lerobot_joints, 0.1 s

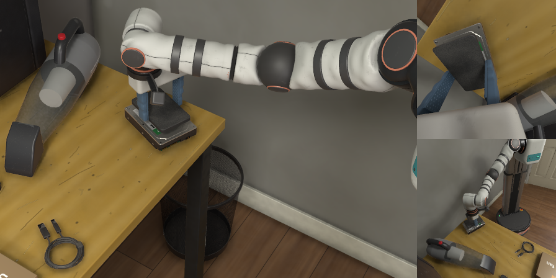R joints 31 49 51 40 -93 45, 380 -556 58, 0 0 -100, 96 29 0, 74. Torso joints 731. Camera 661 453 992, -28 -66 -69, -94 35 4
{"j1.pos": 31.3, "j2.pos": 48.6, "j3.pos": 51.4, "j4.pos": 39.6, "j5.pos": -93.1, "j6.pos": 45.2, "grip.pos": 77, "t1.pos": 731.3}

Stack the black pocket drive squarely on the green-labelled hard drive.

{"j1.pos": 32.9, "j2.pos": 47.6, "j3.pos": 48.5, "j4.pos": 38.0, "j5.pos": -91.8, "j6.pos": 44.1, "grip.pos": 71, "t1.pos": 731.3}
